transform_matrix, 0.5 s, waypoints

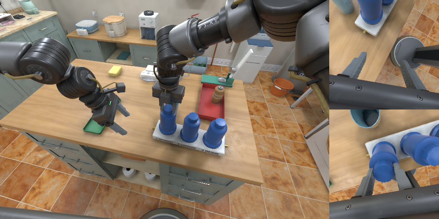R 519 26 192, 0 0 -100, -25 -97 0, 41. L 428 183 202, 5 -42 -91, -99 -13 0, 74. Base. Head 5 49. Camera 128 7 637, 65 6 -75, 9 -100 0
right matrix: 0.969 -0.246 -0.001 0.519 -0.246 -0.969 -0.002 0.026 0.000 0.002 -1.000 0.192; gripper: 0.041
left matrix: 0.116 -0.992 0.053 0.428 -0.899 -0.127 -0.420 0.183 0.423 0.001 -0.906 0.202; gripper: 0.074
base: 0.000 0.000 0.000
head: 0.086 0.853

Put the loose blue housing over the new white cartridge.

right matrix: 0.740 -0.673 0.002 0.519 -0.673 -0.740 0.000 0.027 0.002 -0.001 -1.000 0.182; gripper: 0.030
left matrix: 0.118 -0.992 0.052 0.428 -0.899 -0.129 -0.420 0.183 0.423 0.002 -0.906 0.202
